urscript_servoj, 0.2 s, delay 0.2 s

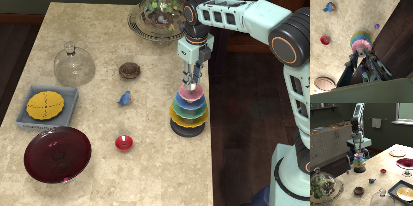R joints -7 18 -48 107 15 61 -11, 394 -241 231, 0 0 -100, -59 -81 0, 26. Torso joints 440. Base. Camera 304 623 1143, 16 -62 -77, -97 -24 0
servoj([-0.1211, 0.3227, -0.8395, 1.8643, 0.2686, 1.0706, -0.1922])
rq_move(207)
set_torso([0.440])
set_base([0.000, 0.000, 0.0000])

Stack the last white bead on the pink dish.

servoj([-0.1253, 0.3681, -0.8521, 1.9056, 0.3218, 1.0080, -0.2370])
rq_move(217)
